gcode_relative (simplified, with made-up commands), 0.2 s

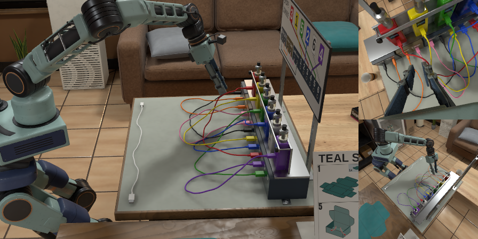R 638 -178 919, 34 -27 -90, -62 -78 0, 24. Base. Camera -139 -1312 1623, 40 75 -52, 87 -49 -3

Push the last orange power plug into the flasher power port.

G91 G1 X-50.9 Y-11.8 Z0.1 A-0.1 B-0.1 C-7.9 S23.9
